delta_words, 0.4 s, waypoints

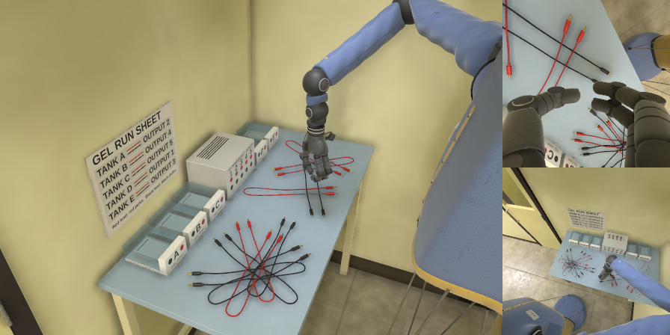R 213 874 1251, 1 100 -3, 45 -3 -89, 18, tips 0 -21 159, 15 19 160, -15 19 160. Base. Camera 1016, -1 55 83, 100 2 0

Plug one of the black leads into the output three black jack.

R left 3 down 36 near 12 tipnear 1 ccw 37 close 1t500499500i500500500m500500500 B500500500
